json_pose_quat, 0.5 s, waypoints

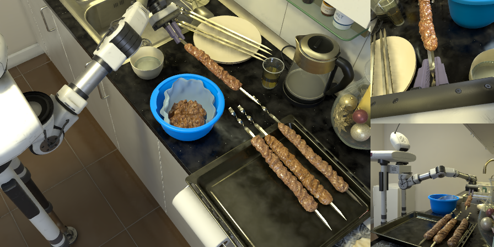R 836 136 104, 10 -82 -57, -99 -12 0, 11. Camera 198 -775 1130, 34 47 -82, 80 -59 -1
{"arm": {"position": [0.836, 0.136, 0.104], "rotation": [0.307, 0.662, -0.588, 0.349], "gripper": 0.011}}

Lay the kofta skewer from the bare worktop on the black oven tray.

{"arm": {"position": [0.852, -0.008, 0.156], "rotation": [0.300, 0.687, -0.550, 0.368], "gripper": 0.000}}
